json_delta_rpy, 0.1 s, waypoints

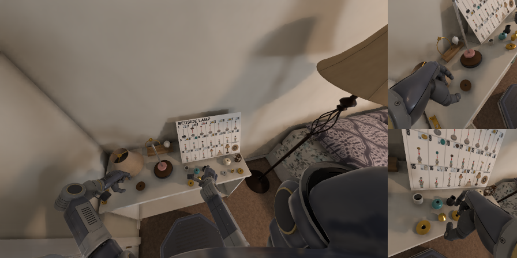R 357 -130 58, 17 22 -96, 78 -62 0, 31, tips 15 16 108, 16 79 107, 6 44 74, -10 40 66, -21 39 59. L 383 272 142, -8 -19 -98, -91 42 0, 26, tips 15 -18 124, 15 -76 126, 6 -44 74, -10 -40 66, -21 -39 60. Base. Camera 106 -17 831, 62 -15 -77, -23 -97 0

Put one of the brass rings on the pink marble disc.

{"right": {"position": {"x": -2.1, "y": -27.1, "z": -22.7}, "rotation": {"roll": -0.2, "pitch": 0.0, "yaw": -1.6}, "thumb": {"thumb_x": 0.9, "thumb_y": -0.2, "thumb_z": -0.9}, "index": {"index_x": -0.3, "index_y": 0.3, "index_z": -0.3}, "middle": {"middle_x": 0.0, "middle_y": 0.0, "middle_z": 0.6}, "ring": {"ring_x": 0.0, "ring_y": 0.0, "ring_z": 0.3}, "little": {"little_x": 0.4, "little_y": -0.7, "little_z": 0.0}}, "left": {"position": {"x": 0.0, "y": -0.6, "z": -0.1}, "rotation": {"roll": -0.4, "pitch": 0.1, "yaw": 0.0}, "thumb": {"thumb_x": 0.2, "thumb_y": 0.3, "thumb_z": 0.0}, "index": {"index_x": 0.0, "index_y": 0.1, "index_z": 0.0}, "middle": {"middle_x": 0.0, "middle_y": 0.2, "middle_z": -0.7}, "ring": {"ring_x": 0.0, "ring_y": 0.0, "ring_z": -0.5}, "little": {"little_x": 0.2, "little_y": 0.0, "little_z": 0.0}}, "base": {"forward": 0.1, "left": -0.2, "turn_left": 0.0}}
